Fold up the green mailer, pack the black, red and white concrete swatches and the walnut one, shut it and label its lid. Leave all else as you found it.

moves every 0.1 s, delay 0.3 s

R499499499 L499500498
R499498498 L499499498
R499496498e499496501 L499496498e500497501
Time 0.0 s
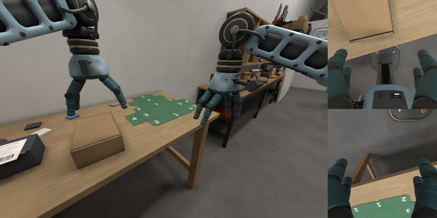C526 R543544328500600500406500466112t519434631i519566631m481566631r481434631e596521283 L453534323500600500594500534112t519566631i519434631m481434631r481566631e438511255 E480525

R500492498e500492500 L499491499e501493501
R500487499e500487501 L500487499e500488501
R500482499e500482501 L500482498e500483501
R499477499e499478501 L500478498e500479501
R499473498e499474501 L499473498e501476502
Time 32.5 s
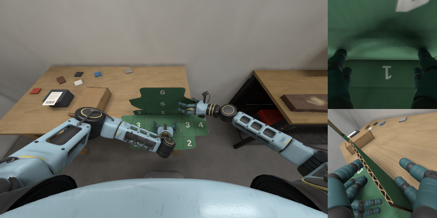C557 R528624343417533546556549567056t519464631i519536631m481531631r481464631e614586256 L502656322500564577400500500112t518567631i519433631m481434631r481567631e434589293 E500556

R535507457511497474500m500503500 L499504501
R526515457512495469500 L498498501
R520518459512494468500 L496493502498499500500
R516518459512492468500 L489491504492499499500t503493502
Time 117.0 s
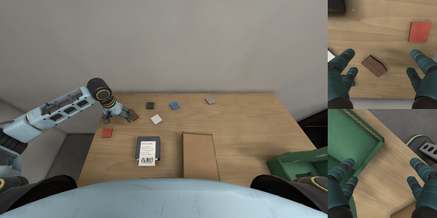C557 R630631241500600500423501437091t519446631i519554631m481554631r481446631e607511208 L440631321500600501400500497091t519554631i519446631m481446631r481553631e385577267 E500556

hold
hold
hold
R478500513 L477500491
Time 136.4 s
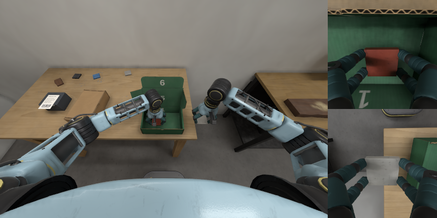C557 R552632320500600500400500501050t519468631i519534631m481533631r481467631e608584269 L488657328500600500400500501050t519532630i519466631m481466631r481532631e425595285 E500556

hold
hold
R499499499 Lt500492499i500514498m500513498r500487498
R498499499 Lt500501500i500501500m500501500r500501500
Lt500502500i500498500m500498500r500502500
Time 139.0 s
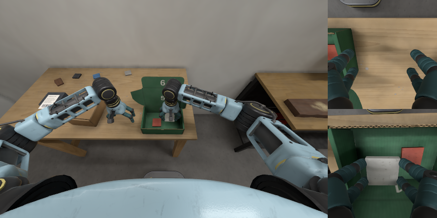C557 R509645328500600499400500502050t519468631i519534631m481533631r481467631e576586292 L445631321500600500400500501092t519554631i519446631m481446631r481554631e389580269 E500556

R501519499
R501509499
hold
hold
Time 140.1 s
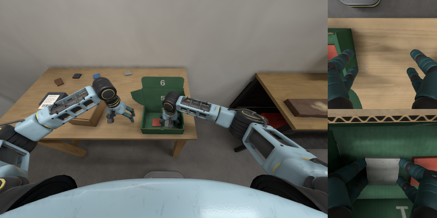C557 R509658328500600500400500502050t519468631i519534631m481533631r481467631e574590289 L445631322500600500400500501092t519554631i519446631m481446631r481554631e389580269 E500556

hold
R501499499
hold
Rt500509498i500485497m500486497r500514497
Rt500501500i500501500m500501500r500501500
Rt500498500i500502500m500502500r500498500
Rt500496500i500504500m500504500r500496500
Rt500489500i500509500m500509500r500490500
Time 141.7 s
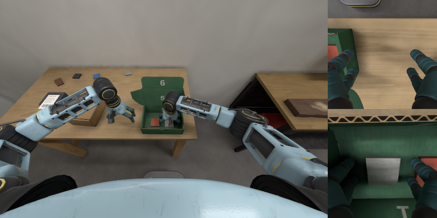C557 R509658328500600500400500502092t519446631i519554631m481554631r481446631e574590289 L445631321500600500400500501092t519554631i519446631m481446631r481554631e389580269 E500556

R501478499
R501459499
R501441498
R508435489
R518442473
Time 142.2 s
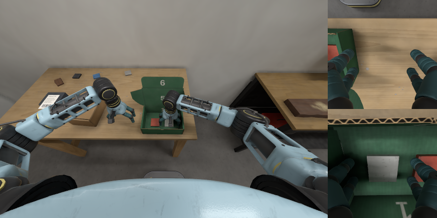C557 R509652328500600500400500502092t519446631i519554631m481554631r481446631e575589290 L445631321500600500400500501092t519554631i519446631m481446631r481554631e389580269 E500556

R532459457
R544478446
R553491442
R560498444 L501499499
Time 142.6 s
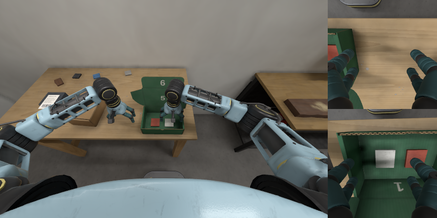C557 R515632319499600501400499502092t519446631i519554631m481554631r481446631e584584290 L445631321500600500400500501092t519554631i519446631m481446631r481554631e389580269 E500556

R564500450
R567500458
R571500470
R575500485
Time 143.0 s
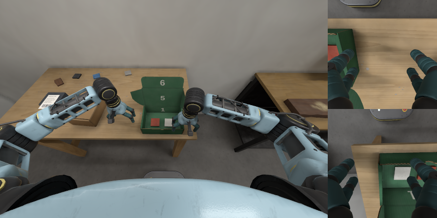C557 R531631304499600501400499502092t519446631i519554631m481554631r481446631e603582278 L445631321500600500400500501092t519554631i519446631m481446631r481554631e389580269 E500556

R579501494
R580500495
R580500490
R579499482
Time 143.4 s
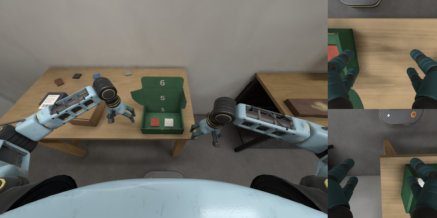C557 R555631298499600500400499502092t519446631i519554631m481554631r481446631e621569258 L445631322500600500400500501092t519554631i519446631m481446631r481554631e389580269 E500556

R576499474
R573498466e497443441
R569499459
R565499452
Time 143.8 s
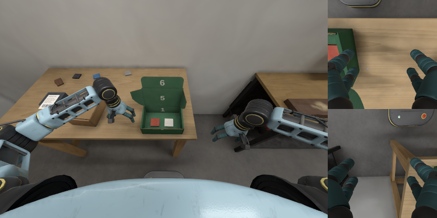C557 R581632293499600500400499502092t519446631i519554631m481554631r481446631e627550238 L445631322500600500400500501092t519554631i519446631m481446631r481554631e389580269 E500556

R559499445
R553498439
R544498434e468460457
R533498429e465465459
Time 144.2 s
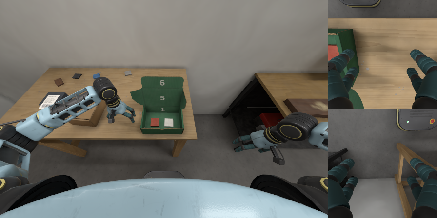C557 R603632279499600500400499502092t519446631i519554631m481554631r481446631e623532219 L445631322500600500400500501092t519554631i519446631m481446631r481554631e389580270 E500556

R524499425e463469463
R518499423e462472467
R524499426
R537499434e476485484
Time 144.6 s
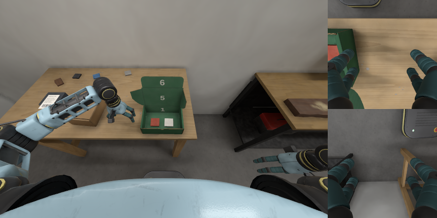C557 R617631253499600501400499502092t519446631i519554631m481554631r481446631e611519205 L445631322500600500400500501092t519554631i519446631m481446631r481554631e389580270 E500556

R540499450e488491494
R529500470e496495501
Re500497503
hold
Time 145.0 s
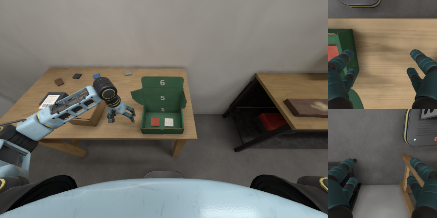C557 R628631233499600501400499502092t519446631i519554631m481554631r481446631e602513198 L445631322500600500400500501092t519554631i519446631m481446631r481554631e389580270 E500556

R500499499
hold
hold
B501503500
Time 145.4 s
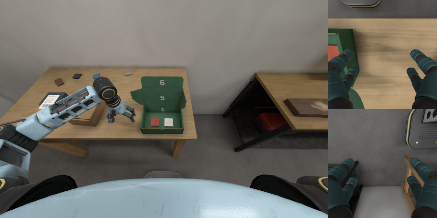C557 R630631231500600500400500502092t519446631i519554631m481554631r481446631e602513199 L445631322500600500400500501092t519554631i519446631m481446631r481554631e389580270 E500556

B504508500
B507513500
B509519500
B512524500
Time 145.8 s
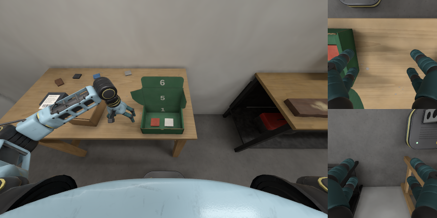C557 R629632231499600500400499502092t519446631i519554631m481554631r481446631e601513199 L444631322500600501400500501092t519554631i519446631m481446631r481554631e388580271 E500556

B515530500
B517534500
B519539500
B521543500
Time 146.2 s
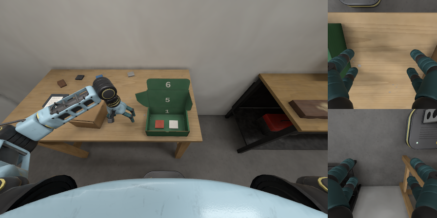C557 R629631231500600500400500502092t519446631i519554631m481554631r481446631e601512199 L444631322500600500400500501092t519554631i519446631m481446631r481554631e388580270 E500556

B524548500
B525552500
B527555500
B529558500
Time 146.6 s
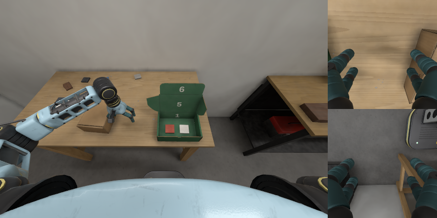C557 R629631231500600500400500502092t519446631i519554631m481554631r481446631e604512198 L444631322500600500400500501092t519554631i519446631m481446631r481554631e391580269 E500556

B530561501
B531563501
B532565500
B533567500
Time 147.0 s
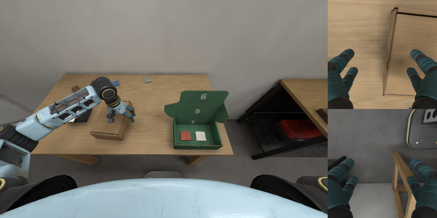C557 R629631231500600500400500502092t519446631i519554631m481554631r481446631e602513199 L445631322500600500400500501092t519554631i519446631m481446631r481554631e388580270 E500556

B533568500
B533568500
B533567500
B533567500
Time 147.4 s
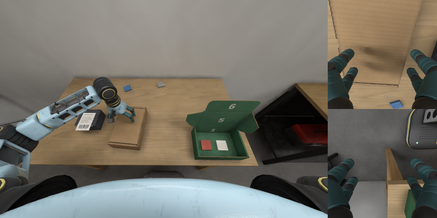C557 R629631231500600500400500502092t519446631i519554631m481554631r481446631e602513199 L445631322500600500400500501092t519554631i519446631m481446631r481554631e389580270 E500556

B533566500
B532565500
B531563500
B530561500
